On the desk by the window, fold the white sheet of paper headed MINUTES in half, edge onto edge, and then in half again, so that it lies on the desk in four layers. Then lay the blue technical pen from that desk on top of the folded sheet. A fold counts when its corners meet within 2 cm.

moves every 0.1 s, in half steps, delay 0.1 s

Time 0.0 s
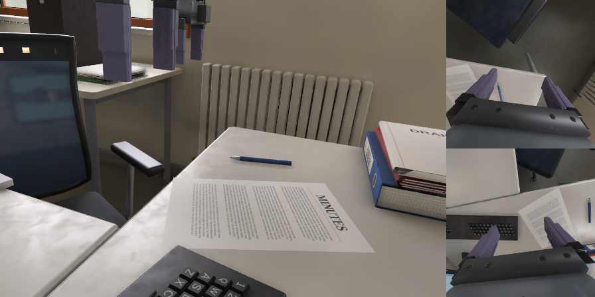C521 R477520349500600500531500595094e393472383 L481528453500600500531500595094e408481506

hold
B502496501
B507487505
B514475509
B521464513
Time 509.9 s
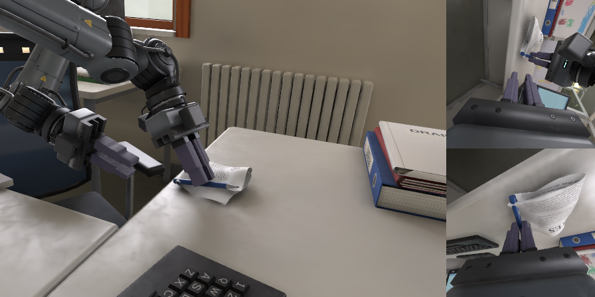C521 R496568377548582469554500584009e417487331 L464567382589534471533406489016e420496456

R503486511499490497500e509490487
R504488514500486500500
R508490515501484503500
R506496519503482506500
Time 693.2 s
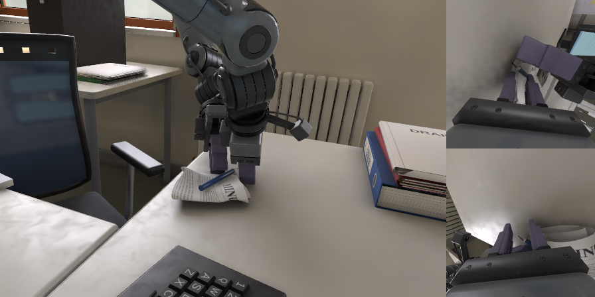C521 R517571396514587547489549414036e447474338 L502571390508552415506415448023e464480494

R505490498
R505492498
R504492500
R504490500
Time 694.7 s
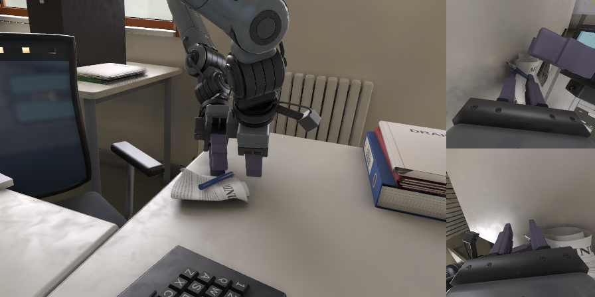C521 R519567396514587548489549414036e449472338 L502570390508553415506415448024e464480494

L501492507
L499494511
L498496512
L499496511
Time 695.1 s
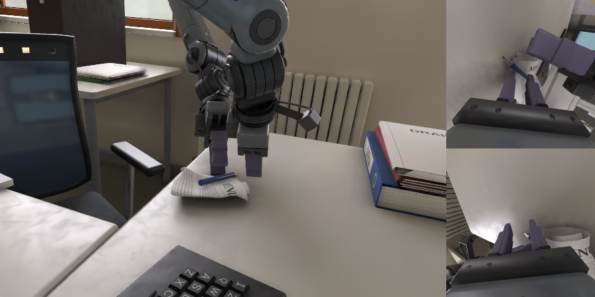C521 R519567396514587548489549414036e449472338 L502569392508553415506415448024e464479496

L499494511
L500496509
L500498509
L499498506
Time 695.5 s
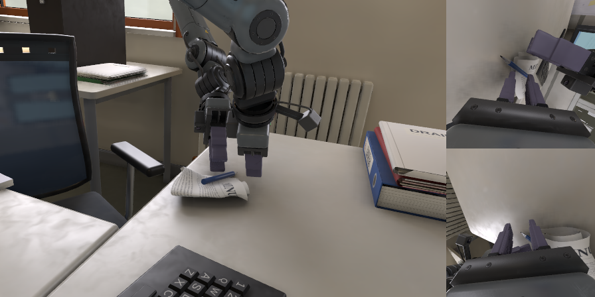C521 R519567396514587548489549414036e449472338 L502568394508553415506415448024e464478499

hold
hold
hold
R498498499496494498500 L499500506500498500497
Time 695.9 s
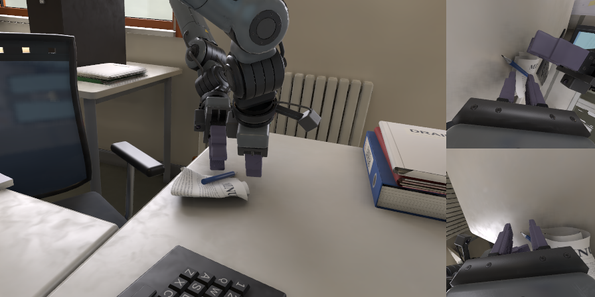C521 R519567396514587548489549414036e449472338 L502568395508553415506415448024e464477499

R496496503494486494497 L499500515500494500500
R494494506491480491500 L497502526500492500500
R494494506488476489500 L495500531500490500500
R494494503483472489500 L494500533500488500490
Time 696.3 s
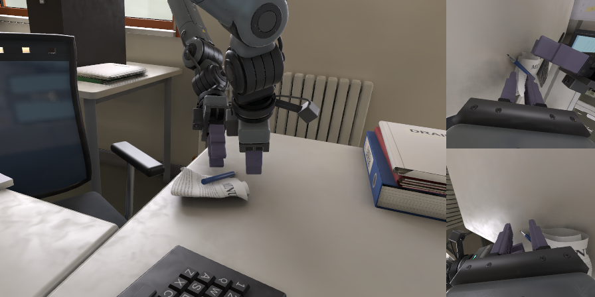C521 R518566397513589544502545410036e449470337 L501568399512553416508415448021e462477502

R492494507483468489500 L493498535500486500487
R489496508483466489500 L492498536500486500500
R490496506483466489497 L488500535500486500500
R490498506485466490500 L490498531498486499500
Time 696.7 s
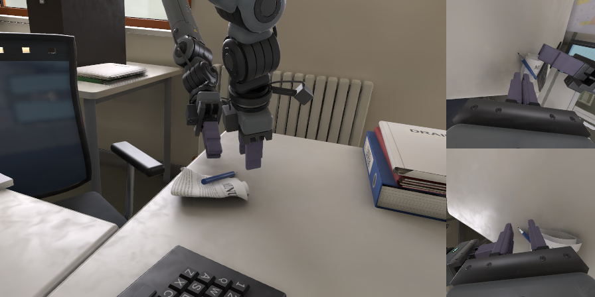C521 R517565398512593536528532409030e451466339 L499568407521553418514415449006e458477510

R490500506485468490500 L490498527500486500494
R488504505484468491500 L493498521500490500500
R488504505485466494500 L494498515500492500500
R490504506485464494500 L497498510
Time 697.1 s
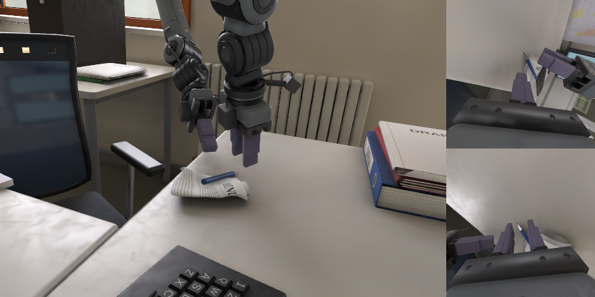C521 R514566399510596528552519417030e453463342 L497567412528553420518415450000e454477516

R489506503485466494496
R489506503485466494500
R492506502485466494495
R491508504487468495500
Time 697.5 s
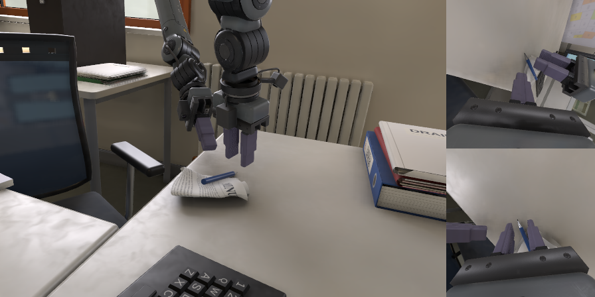C521 R512567400508598519573507432030e455461348 L497567413529553420519415450000e453477518

R492508502488470498500
R495506502489476499500
R496502503494482499500
hold
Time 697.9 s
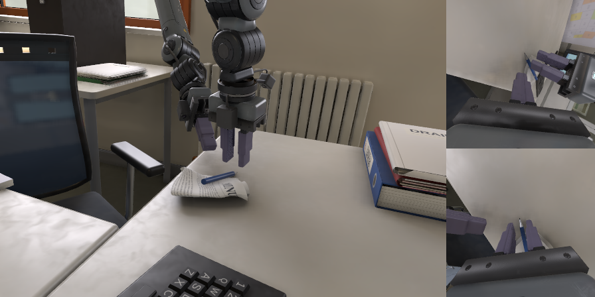C521 R510568401507599512586500448025e455459354 L497567413529553420519415450000e453477517

hold
R500502500500500500500
hold
R499500502500500500497
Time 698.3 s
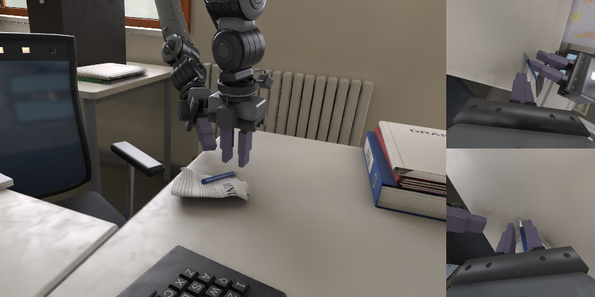C521 R510568401507599512587500450025e455459355 L497567413529553420519415450000e453477517

R501502503500500500496
R504506505500502500500
R507512508
R508516511501502498500
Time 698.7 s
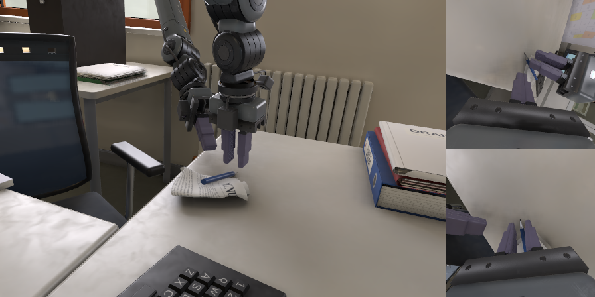C521 R511569401507599512586500450021e455460356 L497567413529553420519415450000e453477517

R506520510504502497500
R504520505
R502516501503500499500
R502512501
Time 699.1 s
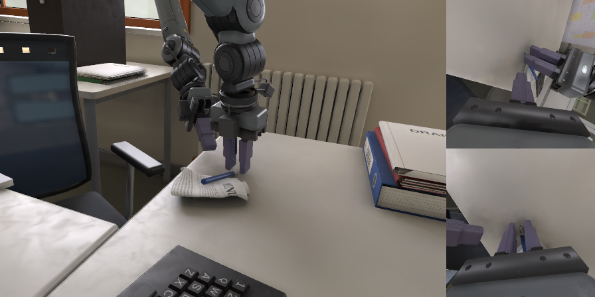C521 R512573403508599514586500449021e453463361 L497567413529553420519415450000e453477517

R501508498501500498500
R500502500
hold
R500498500500500500497
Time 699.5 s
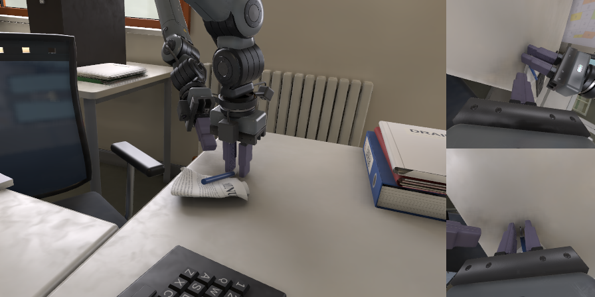C521 R512575403509599514586500449021e453464361 L497567413529553420519415450000e453477517

R500500500500500500496
R500500500
hold
R500500500500500500497
hold
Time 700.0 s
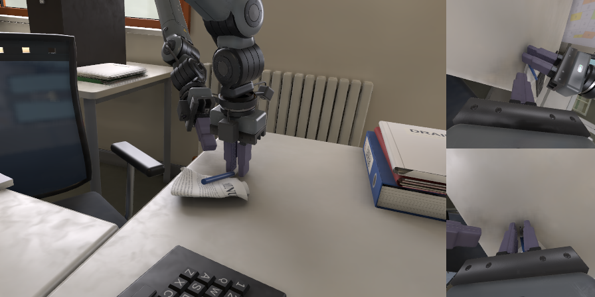C521 R512575403509599514586500449017e453464361 L497567413529553420519415450000e453477517

R500500500500500500497
hold
R500500500500500500497
hold
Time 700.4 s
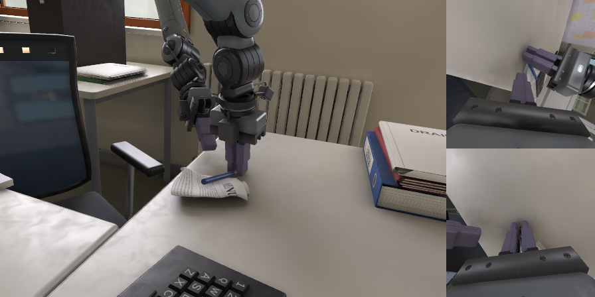C521 R512575403509599514586500449011e453464361 L497567413529553420519415450000e453477517

hold
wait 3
R502498501500502500500
R503498499503504499500
R505498496504506497500
